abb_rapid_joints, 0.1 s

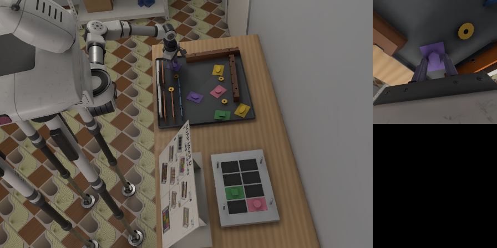R joints -92 96 114 87 82 66 45, 583 443 24, 1 0 -100, -60 -80 -1, 39. Torso joints 684. Base. Camera 445 -861 1336, 7 56 -82, 97 -23 -7
MoveAbsJ [-92.5,96.1,114.2,87.3,82.4,65.5,45.2], vmax, fine, tool0;
g_MoveTo 38.9;
Set_torso [683.7];
Set_base [0.0,0.0,0.0];

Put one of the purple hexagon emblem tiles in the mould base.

MoveAbsJ [-92.5,96.2,114.4,87.7,82.8,65.3,44.8], vmax, fine, tool0;
g_MoveTo 17.9;
Set_base [0.0,0.1,0.0];
